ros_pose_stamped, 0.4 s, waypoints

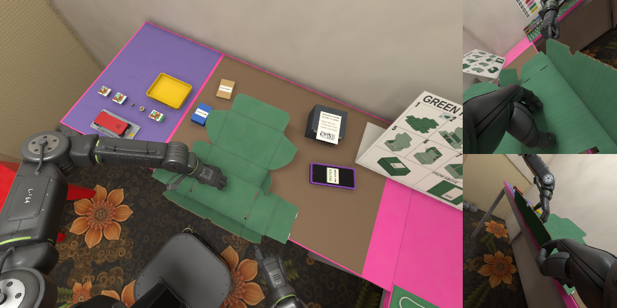R 384 -135 808, 17 26 -95, 51 80 31, 0, tips 28 65 79, 24 93 102, 4 34 53, -8 31 49, -18 31 46. L 457 147 817, -3 -2 -100, -40 92 -1, 48, tips 13 -9 104, 18 -70 105, 3 -70 105, -11 -71 102, -23 -69 93. Base. Camera 390 22 1556, 26 18 -95, 64 -77 2
right_pose: {position: {x: 0.3843, y: -0.1351, z: 0.8085}, orientation: {x: 0.275, y: 0.949, z: 0.148, w: 0.045}}
right_gripper: {position: 0.0000}
right_thumb: {thumb_x: 0.0279, thumb_y: 0.0652, thumb_z: 0.0793}
right_index: {index_x: 0.0238, index_y: 0.0928, index_z: 0.1018}
right_middle: {middle_x: 0.0044, middle_y: 0.0342, middle_z: 0.0534}
right_ring: {ring_x: -0.0080, ring_y: 0.0314, ring_z: 0.0493}
right_little: {little_x: -0.0181, little_y: 0.0311, little_z: 0.0457}
left_pose: {position: {x: 0.4570, y: 0.1469, z: 0.8170}, orientation: {x: 0.204, y: -0.979, z: 0.008, w: 0.017}}
left_gripper: {position: 0.0482}
left_thumb: {thumb_x: 0.0126, thumb_y: -0.0089, thumb_z: 0.1044}
left_index: {index_x: 0.0176, index_y: -0.0696, index_z: 0.1055}
left_middle: {middle_x: 0.0033, middle_y: -0.0698, middle_z: 0.1051}
left_ring: {ring_x: -0.0106, ring_y: -0.0707, ring_z: 0.1022}
left_little: {little_x: -0.0227, little_y: -0.0691, little_z: 0.0933}
base: {forward: 0.0000, left: 0.0000, turn_left: 0.000}

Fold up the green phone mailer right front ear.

right_pose: {position: {x: 0.4213, y: -0.1262, z: 0.8282}, orientation: {x: 0.253, y: 0.963, z: 0.084, w: 0.023}}
right_thumb: {thumb_x: 0.0280, thumb_y: 0.0655, thumb_z: 0.0796}
right_index: {index_x: 0.0238, index_y: 0.0922, index_z: 0.1015}
right_middle: {middle_x: 0.0042, middle_y: 0.0332, middle_z: 0.0542}
right_ring: {ring_x: -0.0081, ring_y: 0.0315, ring_z: 0.0502}
right_little: {little_x: -0.0178, little_y: 0.0313, little_z: 0.0464}
left_pose: {position: {x: 0.4558, y: 0.1477, z: 0.8107}, orientation: {x: 0.203, y: -0.979, z: 0.002, w: 0.023}}
left_gripper: {position: 0.0524}
left_thumb: {thumb_x: 0.0125, thumb_y: -0.0094, thumb_z: 0.1044}
left_index: {index_x: 0.0175, index_y: -0.0701, index_z: 0.1055}
left_middle: {middle_x: 0.0034, middle_y: -0.0765, middle_z: 0.1072}
left_ring: {ring_x: -0.0106, ring_y: -0.0705, ring_z: 0.1022}
left_little: {little_x: -0.0235, little_y: -0.0719, little_z: 0.0919}
